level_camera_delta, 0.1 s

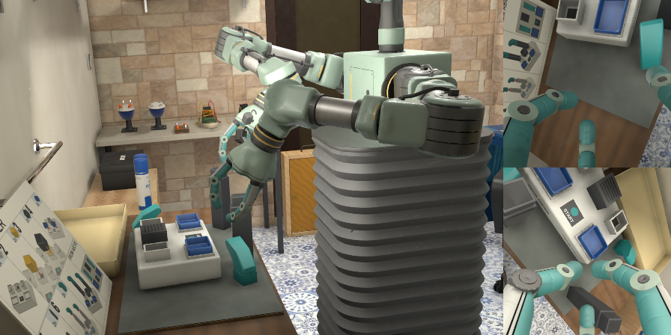R -69 317 1295, -58 81 -11, -59 -32 74, 37, tips 0 -14 146, 12 7 147, -45 26 147. L -63 338 1006, -50 85 17, 56 16 82, 62, tips 0 73 147, 17 -10 147, -21 -12 147. Base. Camera 1334, -1 25 97, 100 5 0

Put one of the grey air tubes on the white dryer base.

R527505442517481503499t500500500i500500500m500500500 L533468464494475505500t500500500i500500500m500500500 B500500500
